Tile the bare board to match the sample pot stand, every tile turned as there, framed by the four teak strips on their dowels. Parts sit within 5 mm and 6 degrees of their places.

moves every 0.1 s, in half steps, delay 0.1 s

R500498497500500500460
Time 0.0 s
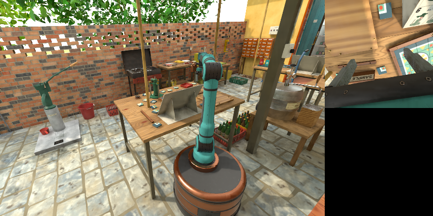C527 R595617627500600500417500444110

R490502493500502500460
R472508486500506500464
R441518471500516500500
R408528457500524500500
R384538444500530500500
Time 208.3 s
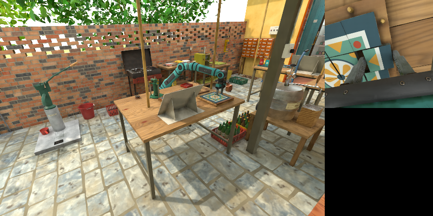C527 R656669650497600498586503551063

R498488501485500526500
R494490499487500520500
R485492494
R474494489498500504500
R473496488
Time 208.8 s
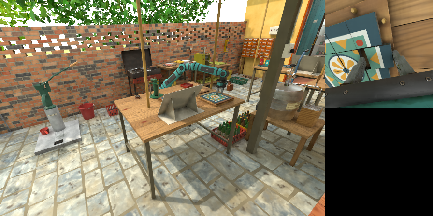C527 R655668650485598490585518550063

R480496490
R489496496
hold
R497498500
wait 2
R505496496
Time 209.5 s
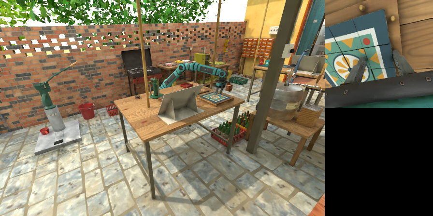C527 R653668648484598491585518550063

R514496489
R526498468
R535498449
R529500446
R521498454
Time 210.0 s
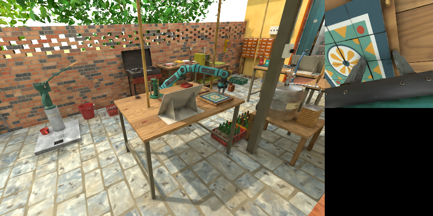C527 R659668641484598491585518550063

R506496471
R495496484
hold
hold
hold
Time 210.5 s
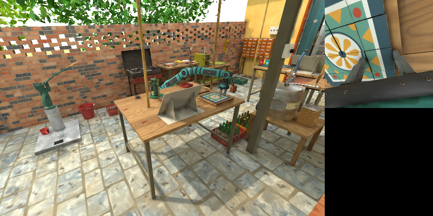C527 R659668637484598491585518550063

R494496499
R493496498
hold
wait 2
R498480501
R498462504
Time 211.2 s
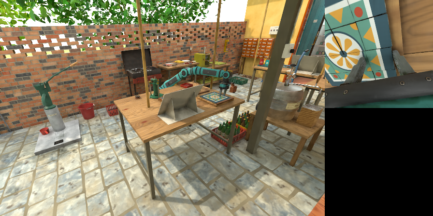C527 R659667637484598491585518550063

R480452513500506500500
R452456523500512500500
R415456536500520497500
R386454548500526497471
R367452556502532496500
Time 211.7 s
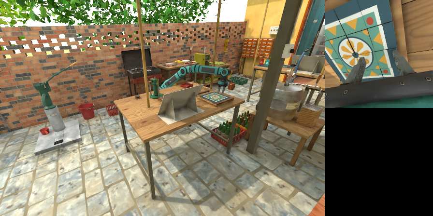C527 R650659641484598492588518543063

R362454563502534496500
R361458564501536494500
R362460566501538494500
R360464567501542494500
R361470568502544493500
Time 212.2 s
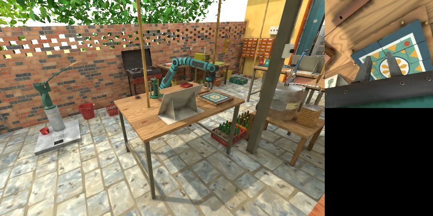C527 R620650654486599497597514518034

R361476571501546494500
R362480573501546494500
R362486576499548496500
R363494577498550494500
R365502580498552494500
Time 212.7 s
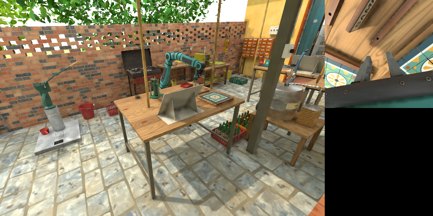C527 R590646669491600501598509483034

R368510581498554494500
R371520584498554494500
R375528586496554495500
R379538588496554495500
R383544590498554497500
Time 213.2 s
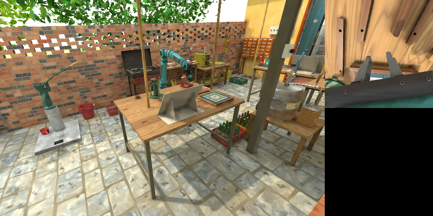C527 R561650687497600502583503445034

R390550587498554497500
R399550583497550500500
R422540566497538500500
R446528545500526500500
R471514522
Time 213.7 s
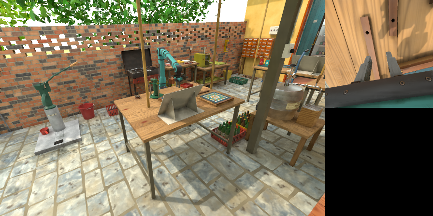C527 R540661704500600500558500418034

R487506510
hold
hold
hold
R500522503498500501500
R500546503
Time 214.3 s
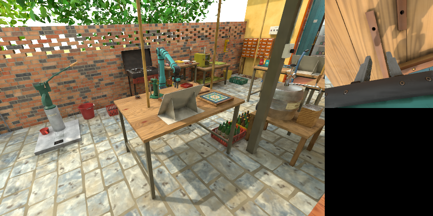C527 R537662706500600500555501416034

R500558503
R498552501499500498500
R498536501
R498522501
hold
